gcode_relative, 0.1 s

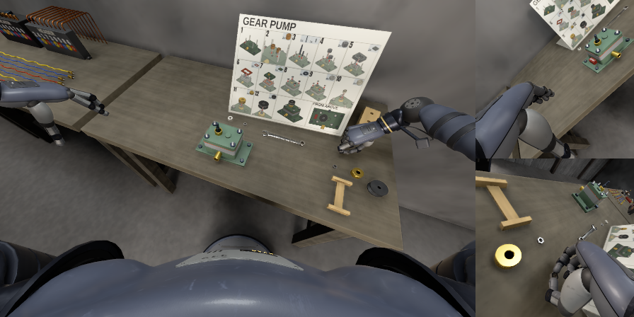R 483 -407 872, 0 0 -100, -7 100 0, 2, tips 18 34 106, 18 58 108, 7 43 66, -10 40 58, -21 40 52. L 400 399 1093, 0 0 -100, -87 50 0, 96, tips 15 12 123, 21 -106 124, 4 -106 125, -13 -107 122, -28 -104 102. Base. Head 1 58. Camera 118 2 1406, 52 1 -85, 2 -100 0

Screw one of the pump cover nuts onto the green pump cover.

T1 G91 G1 X-0.1 Y1.0 Z0.5 A0.0 B0.0 C-0.3 S0.0
T1 M100 (middle) 0.0 0.5 -1.5
T1 M100 (ring) -0.4 0.8 -1.0
T1 M100 (little) -0.3 0.9 -1.0
